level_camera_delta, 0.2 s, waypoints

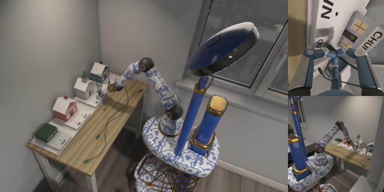R -253 1204 1295, -63 65 42, -53 -76 37, 1, tips 0 -8 131, 8 2 134, -8 2 134. Base. Camera 1277, 6 68 73, 100 -9 0

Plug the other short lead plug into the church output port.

R500505500499500499499t500507495i483493487m517493487 B501500500
